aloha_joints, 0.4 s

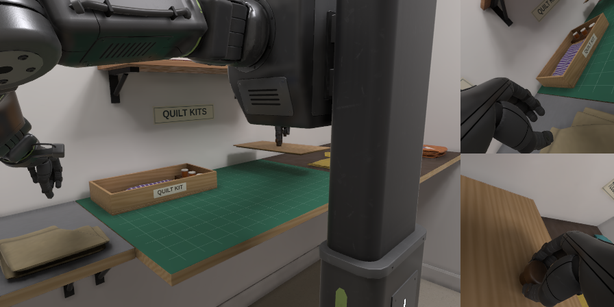R joints 79 73 -100 89 47 -59 84, 529 -507 127, 0 0 -100, 66 -76 0, 17, tips 12 24 104, 20 55 106, 5 52 105, -9 36 47, -18 35 42. L joints 103 110 -128 116 119 -24 -55, 383 398 152, 25 -15 -96, -81 50 -29, 22, tips 13 -22 104, 18 -56 105, 3 -57 105, -10 -57 102, -24 -59 92. Torso joints 776. Base. Camera -329 532 336, 74 -65 -19, -66 -75 -2
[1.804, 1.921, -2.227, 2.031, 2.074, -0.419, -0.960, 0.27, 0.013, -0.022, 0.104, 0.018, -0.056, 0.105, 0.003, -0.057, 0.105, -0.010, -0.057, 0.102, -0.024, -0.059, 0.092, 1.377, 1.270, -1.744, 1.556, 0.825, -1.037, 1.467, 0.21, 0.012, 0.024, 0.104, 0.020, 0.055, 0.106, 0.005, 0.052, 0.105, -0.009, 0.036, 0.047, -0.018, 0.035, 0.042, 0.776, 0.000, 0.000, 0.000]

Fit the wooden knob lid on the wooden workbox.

[1.806, 1.922, -2.228, 2.030, 2.076, -0.420, -0.963, 0.28, 0.013, -0.021, 0.104, 0.018, -0.056, 0.105, 0.003, -0.057, 0.105, -0.011, -0.056, 0.102, -0.023, -0.059, 0.092, 1.375, 1.284, -1.741, 1.625, 0.803, -1.044, 1.466, 0.03, 0.014, 0.040, 0.099, 0.019, 0.045, 0.103, 0.005, 0.045, 0.102, -0.009, 0.036, 0.047, -0.018, 0.035, 0.042, 0.776, 0.000, 0.000, 0.000]
